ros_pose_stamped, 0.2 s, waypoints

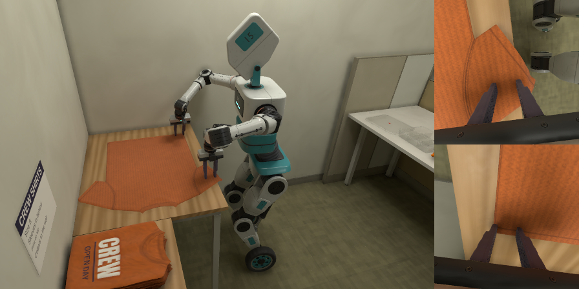R 457 -354 797, 5 -34 -94, 99 14 0, 41. L 313 135 794, 0 0 -100, -99 -14 0, 42. Base. Camera 496 1398 1771, -14 -84 -52, -99 16 2
right_pose: {position: {x: 0.4568, y: -0.3539, z: 0.7974}, orientation: {x: 0.647, y: 0.742, z: -0.114, w: 0.133}}
right_gripper: {position: 0.0412}
left_pose: {position: {x: 0.3128, y: 0.1350, z: 0.7944}, orientation: {x: -0.754, y: 0.657, z: 0.001, w: 0.001}}
left_gripper: {position: 0.0416}
base: {forward: 0.0000, left: 0.0000, turn_left: 0.000}

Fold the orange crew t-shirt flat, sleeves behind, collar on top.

right_pose: {position: {x: 0.4568, y: -0.3539, z: 0.7924}, orientation: {x: 0.647, y: 0.743, z: -0.115, w: 0.132}}
left_pose: {position: {x: 0.3129, y: 0.1350, z: 0.7899}, orientation: {x: -0.754, y: 0.657, z: 0.002, w: 0.000}}
left_gripper: {position: 0.0417}
base: {forward: 0.0001, left: 0.0000, turn_left: 0.000}
